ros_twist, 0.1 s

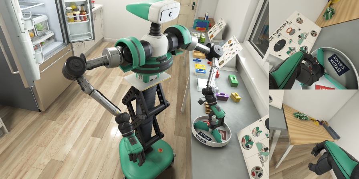R 349 -404 137, 18 -3 -98, 97 -17 18, 29, tips 15 25 124, 23 69 125, 7 69 126, -10 40 66, -22 39 60. L 440 164 98, 0 1 -100, -100 2 0, 25, tips 15 -24 124, 23 -66 125, 5 -63 124, -10 -40 62, -21 -39 56. Base. Camera 739 -776 943, -62 53 -58, 64 77 2

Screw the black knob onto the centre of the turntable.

right_twist: {linear: {x: 0.000, y: 0.000, z: 0.000}, angular: {x: 0.00, y: 0.00, z: 0.00}}
right_gripper: {position: 0.029}
right_thumb: {thumb_x: 0.000, thumb_y: 0.000, thumb_z: 0.000}
right_index: {index_x: 0.000, index_y: 0.000, index_z: 0.000}
right_middle: {middle_x: 0.000, middle_y: 0.000, middle_z: 0.000}
right_ring: {ring_x: 0.000, ring_y: 0.000, ring_z: 0.000}
right_little: {little_x: 0.000, little_y: 0.000, little_z: 0.000}
left_twist: {linear: {x: -0.006, y: -0.006, z: 0.001}, angular: {x: 0.01, y: -0.02, z: -1.87}}
left_gripper: {position: 0.011}
left_thumb: {thumb_x: 0.000, thumb_y: 0.000, thumb_z: 0.000}
left_index: {index_x: 0.000, index_y: 0.000, index_z: 0.000}
left_middle: {middle_x: 0.000, middle_y: 0.000, middle_z: 0.000}
left_ring: {ring_x: 0.001, ring_y: 0.001, ring_z: -0.017}
left_little: {little_x: -0.006, little_y: -0.001, little_z: -0.016}
cmd_vel: {linear: {x: 0.000, y: 0.000}, angular: {z: 0.00}}
